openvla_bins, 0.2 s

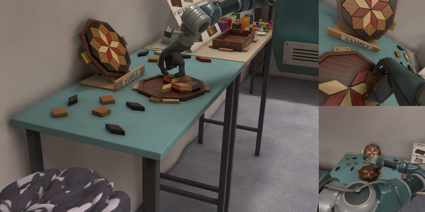R 42 -97 1415, 5 95 30, -67 -19 72, 20, tips 16 22 107, 17 69 108, 6 45 62, -10 43 56, -22 42 51. Base. Camera 479, 1 -92 -39

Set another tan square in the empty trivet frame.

128 127 128 128 128 128 14 128 126 129 127 131 129 128 128 128 128 128 128 128 128 128 128 128 128
